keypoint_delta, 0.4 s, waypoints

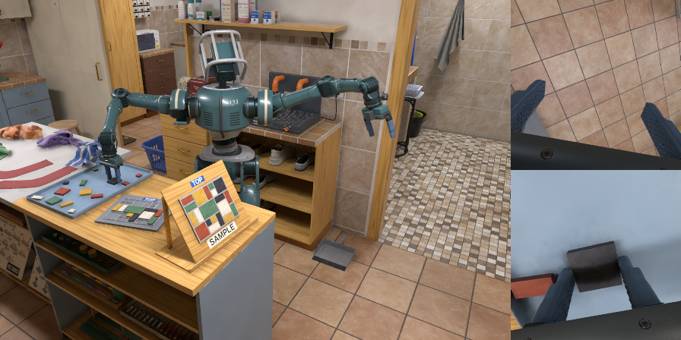R -693 873 1702, 0 100 0, -87 0 48, 51. L 520 573 1515, 34 93 -14, 43 -28 -86, 110. Base. Camera 1756, 0 44 90, 100 0 0

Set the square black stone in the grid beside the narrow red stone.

R501491498497500503505500498 B500500500
